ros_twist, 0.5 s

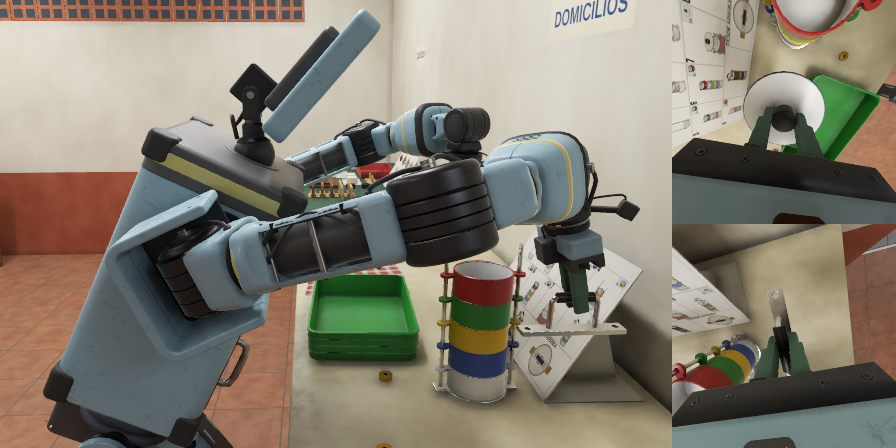R 607 -203 261, 24 0 -97, -2 -100 -1, 15. L 528 141 295, 0 0 -100, -100 -1 0, 30. Base. Camera 189 -928 580, 7 97 -25, 100 -7 0

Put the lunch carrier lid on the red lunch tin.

right_twist: {linear: {x: -0.084, y: -0.004, z: 0.118}, angular: {x: -0.02, y: -0.01, z: 0.02}}
right_gripper: {position: 0.000}
left_twist: {linear: {x: -0.002, y: -0.116, z: 0.017}, angular: {x: 0.00, y: 0.00, z: 0.00}}
left_gripper: {position: 0.000}
cmd_vel: {linear: {x: 0.000, y: 0.000}, angular: {z: 0.000}}
